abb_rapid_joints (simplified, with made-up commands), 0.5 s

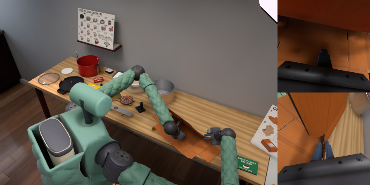R joints 65 61 -66 104 113 -66 -115, 760 -261 61, 2 69 -72, 51 61 60, 12. L joints 96 14 -108 118 49 -84 111, 665 -135 18, 62 -1 -78, -1 -100 0, 0. Torso joints 596. Base. Camera -215 -872 1289, 45 65 -62, 81 -58 -2
T_ROB_R: MoveAbsJ [64.7,60.5,-65.6,103.9,112.6,-66.1,-114.8], v10, fine, tool0;
T_ROB_R: g_MoveTo 11.7;
T_ROB_L: MoveAbsJ [95.7,14.1,-108.3,117.8,48.9,-84.1,110.7], v10, fine, tool0;
T_ROB_L: g_MoveTo 0.0;
Set_torso [596.0];
Set_base [0.0,0.0,0.0];

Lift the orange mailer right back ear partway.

T_ROB_R: MoveAbsJ [68.2,59.4,-69.6,100.0,115.0,-66.6,-78.9], v50, fine, tool0;
T_ROB_R: g_MoveTo 36.5;
T_ROB_L: MoveAbsJ [95.0,14.0,-108.7,117.0,48.7,-83.2,110.4], v10, fine, tool0;
Set_base [0.1,-0.1,0.0];
